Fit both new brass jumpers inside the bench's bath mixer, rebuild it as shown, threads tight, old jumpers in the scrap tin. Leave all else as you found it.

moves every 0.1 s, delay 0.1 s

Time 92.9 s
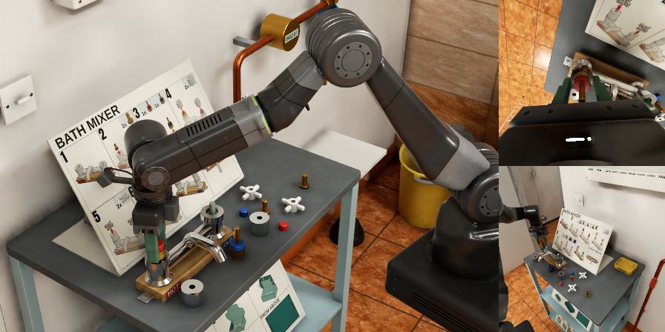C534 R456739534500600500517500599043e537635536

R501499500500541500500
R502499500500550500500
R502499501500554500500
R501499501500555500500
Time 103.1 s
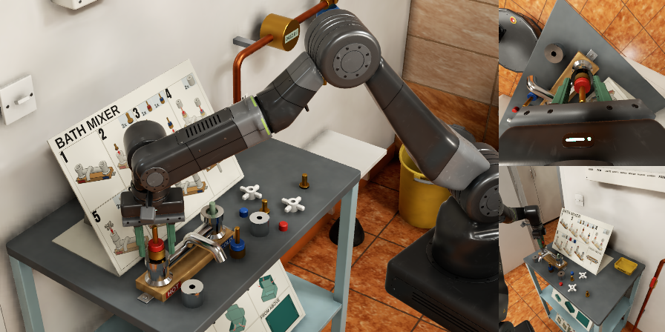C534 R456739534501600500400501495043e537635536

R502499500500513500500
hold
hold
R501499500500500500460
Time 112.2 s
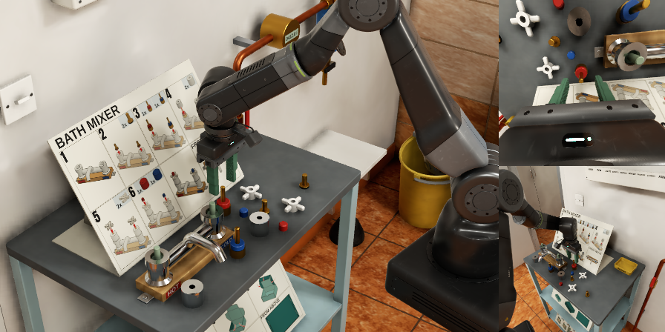C534 R485741591500600500442500419050e550624564

R486476471
R481481460
R479485455
R478488453
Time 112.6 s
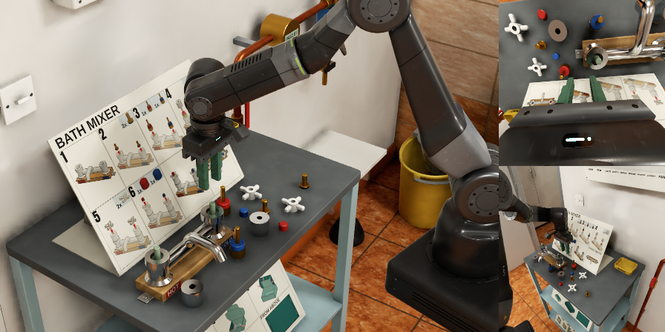C534 R478731578500600501442501419030e553621558

R477491452
R477493452
R477495452
R477499452
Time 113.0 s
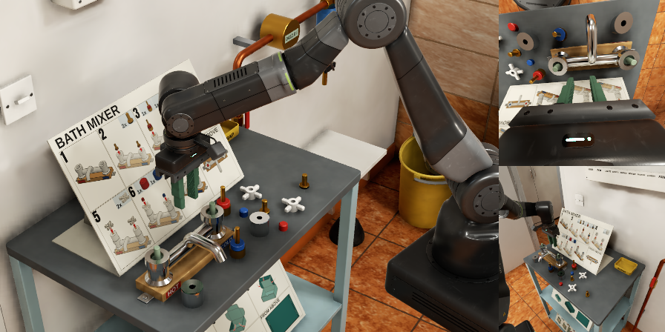C534 R467728557500600501442501419030e549624549

R477503453
R481508459
R485513467
R492518481
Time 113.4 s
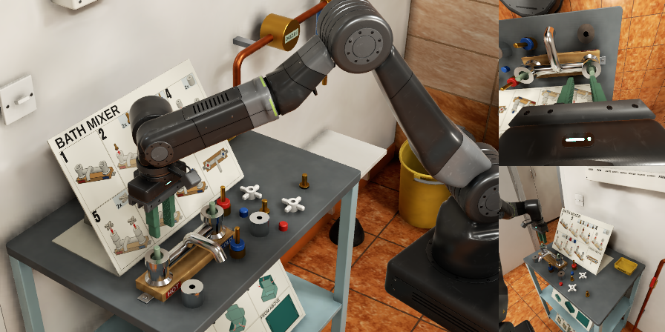C534 R458730537501600501442501419030e542630540

R498521493
R500518499
R501513500
R501506500
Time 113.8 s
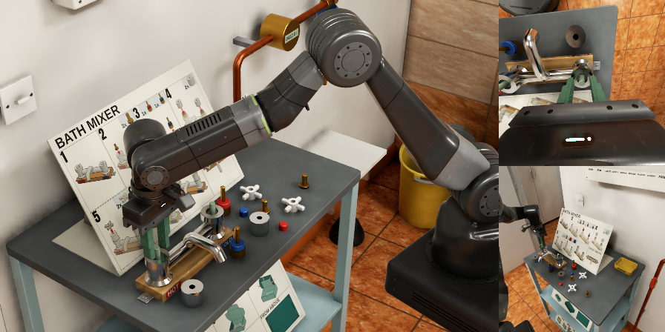C534 R456739534500600500442501419030e537635536

hold
hold
R502499501500500500470
hold
R501499500
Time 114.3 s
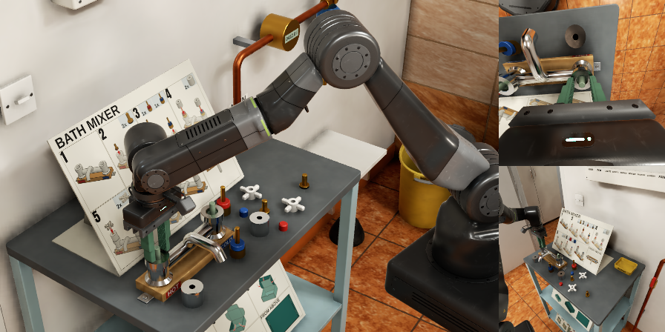C534 R456740534500600500442500419030e537635536

hold
hold
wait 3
R501492500
R502485501
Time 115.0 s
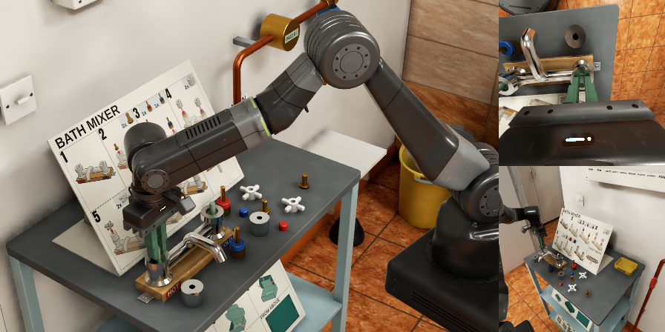C534 R456740534500600500442501419010e537635536

R504481505
R507481512
R513481526499500500500
R519482538499500501500
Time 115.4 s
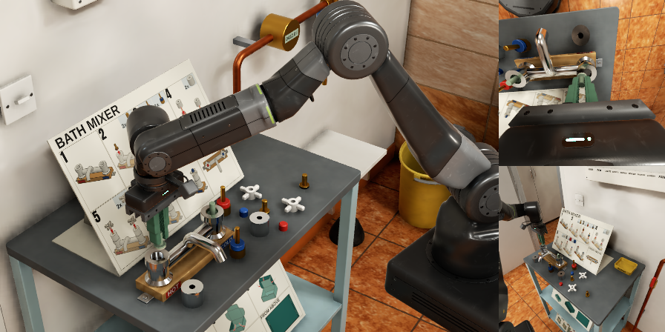C534 R458732538500600500442500419010e540632538

R523484546499500501500
R524486548499500501500
R523488549
R523490550499500500500
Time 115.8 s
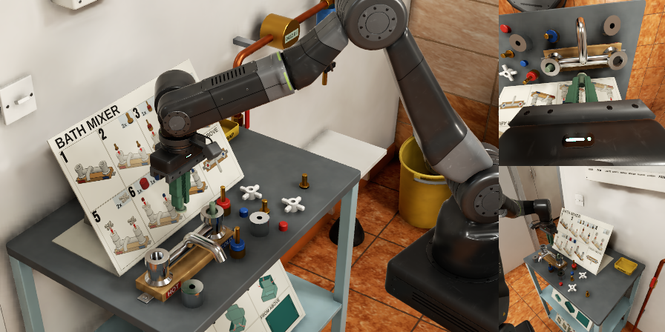C534 R467726558498600498442497419010e549624548

R523491551499500500500
R522492551499500501500
R521493551
R520494551499500501500
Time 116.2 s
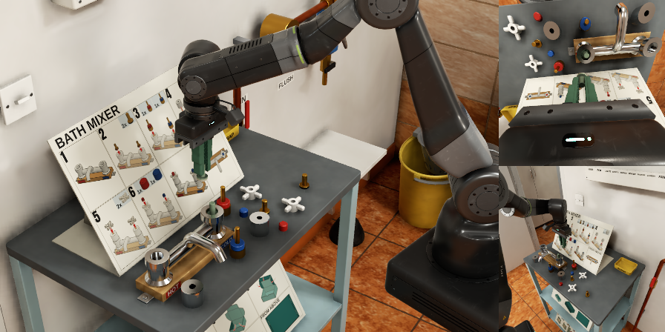C534 R477722580497600496442495419010e556620557

R519494552
R519495553
R517497553500500500500
R516498553
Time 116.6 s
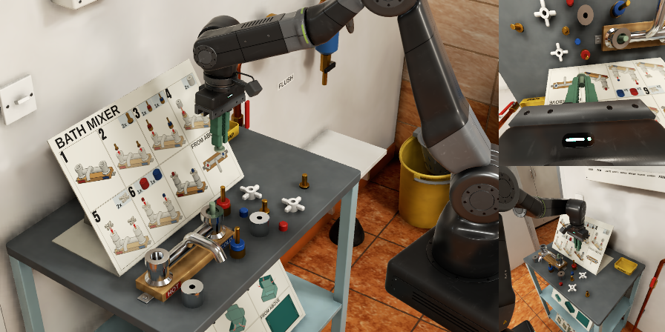C534 R485720603496600494442493419010e560618567

R514499554
R512500554
R509502554
R507503554
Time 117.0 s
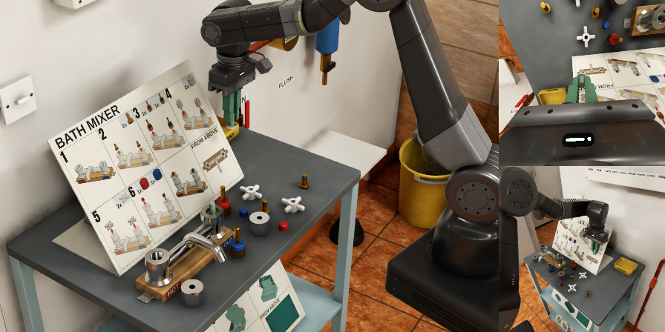C534 R490720627497600494442493419010e559621578

R503505555
R499507554
R492511552
R485514550
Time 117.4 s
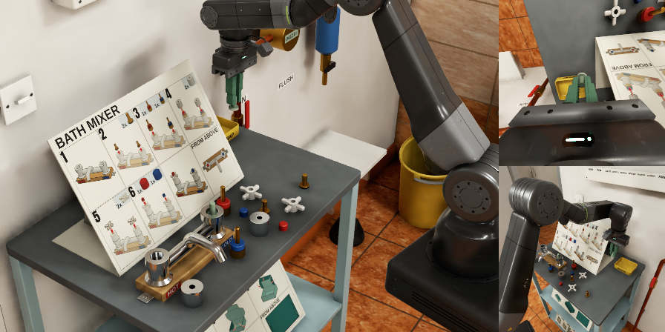C534 R490723651497600494442493419010e554629591

R478519545
R474524538
R474531526
R478535516
